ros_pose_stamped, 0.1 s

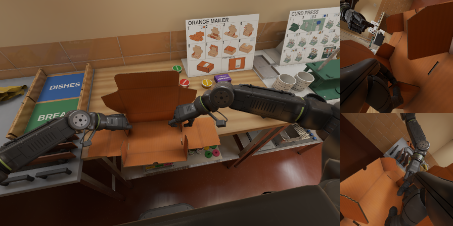R 410 -102 127, 5 14 -99, 6 99 15, 14, tips 14 21 89, 15 57 89, 5 37 60, -8 34 54, -18 33 49. L 486 119 49, 33 -16 -93, 11 99 -13, 0, tips 14 -35 89, 15 -46 92, 5 -38 52, -9 -36 47, -18 -35 42. Base. Head -10 54. Camera 125 -13 624, 58 -10 -81, -17 -98 0
right_pose: {position: {x: 0.4098, y: -0.1019, z: 0.1268}, orientation: {x: 0.031, y: 0.997, z: 0.073, w: 0.024}}
right_gripper: {position: 0.0135}
right_thumb: {thumb_x: 0.0136, thumb_y: 0.0210, thumb_z: 0.0894}
right_index: {index_x: 0.0145, index_y: 0.0574, index_z: 0.0894}
right_middle: {middle_x: 0.0054, middle_y: 0.0368, middle_z: 0.0604}
right_ring: {ring_x: -0.0082, ring_y: 0.0338, ring_z: 0.0543}
right_little: {little_x: -0.0181, little_y: 0.0328, little_z: 0.0486}
left_pose: {position: {x: 0.4859, y: 0.1186, z: 0.0489}, orientation: {x: 0.041, y: 0.982, z: -0.074, w: 0.171}}
left_gripper: {position: 0.0000}
left_thumb: {thumb_x: 0.0139, thumb_y: -0.0347, thumb_z: 0.0892}
left_index: {index_x: 0.0155, index_y: -0.0463, index_z: 0.0921}
left_middle: {middle_x: 0.0052, middle_y: -0.0379, middle_z: 0.0524}
left_ring: {ring_x: -0.0086, ring_y: -0.0360, ring_z: 0.0471}
left_little: {little_x: -0.0183, little_y: -0.0348, little_z: 0.0425}
base: {forward: 0.0000, left: 0.0000, turn_left: 0.000}
head: {pan: -0.174, tilt: 0.943}

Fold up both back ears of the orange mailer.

right_pose: {position: {x: 0.3673, y: -0.1198, z: 0.1240}, orientation: {x: 0.027, y: 0.996, z: 0.083, w: 0.025}}
right_gripper: {position: 0.0226}
right_thumb: {thumb_x: 0.0133, thumb_y: 0.0148, thumb_z: 0.0907}
right_index: {index_x: 0.0133, index_y: 0.0632, index_z: 0.0917}
right_middle: {middle_x: 0.0054, middle_y: 0.0367, middle_z: 0.0628}
right_ring: {ring_x: -0.0082, ring_y: 0.0338, ring_z: 0.0560}
right_little: {little_x: -0.0176, little_y: 0.0329, little_z: 0.0498}
left_pose: {position: {x: 0.4848, y: 0.1186, z: 0.0471}, orientation: {x: 0.042, y: 0.982, z: -0.074, w: 0.170}}
left_thumb: {thumb_x: 0.0191, thumb_y: -0.0508, thumb_z: 0.0801}
left_index: {index_x: 0.0208, index_y: -0.0284, index_z: 0.0771}
left_middle: {middle_x: 0.0052, middle_y: -0.0374, middle_z: 0.0532}
left_ring: {ring_x: -0.0089, ring_y: -0.0353, ring_z: 0.0469}
left_little: {little_x: -0.0178, little_y: -0.0343, little_z: 0.0428}
